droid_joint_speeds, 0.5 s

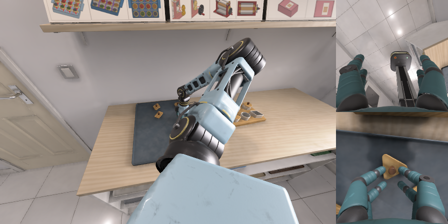R joints 36 125 -87 105 -66 43 25, 171 -609 33, 0 0 -100, -58 82 0, 25, tips 19 -21 131, 19 21 131, -19 20 131, -19 -20 131. L joints 120 31 -106 70 -66 99 -53, 545 190 311, 0 0 -100, 0 -100 0, 112, tips 19 66 131, 19 -66 131, -19 -66 131, -19 66 131. Torso joints 730. Base. Head -70 42. Camera 81 -81 577, 25 -70 -67, -94 -34 0

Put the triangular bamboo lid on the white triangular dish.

[0.00, 0.00, 0.00, 0.00, 0.00, 0.00, 0.00, 0.91, 0.000, 0.014, 0.000, 0.000, -0.017, 0.000, 0.000, -0.016, 0.000, 0.000, 0.016, 0.000, 0.00, 0.00, 0.00, 0.00, 0.00, 0.00, 0.00, 0.00, 0.000, 0.000, 0.000, 0.000, 0.000, 0.000, 0.000, 0.000, 0.000, 0.000, 0.000, 0.000, 0.000, 0.000, 0.000, 0.000, 0.00, 0.00]
